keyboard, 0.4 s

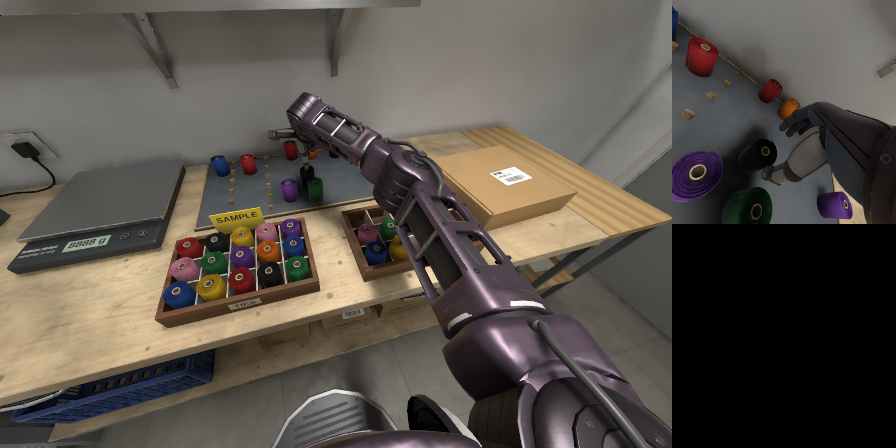R -88 354 592, -1 100 8, -12 -8 99, 54, tips 13 6 105, 20 72 106, 5 72 105, -8 34 56, -18 33 50. Base. Camera 460, 0 73 68, 100 0 0

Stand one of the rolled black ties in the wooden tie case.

> a4 f10 w4 e1
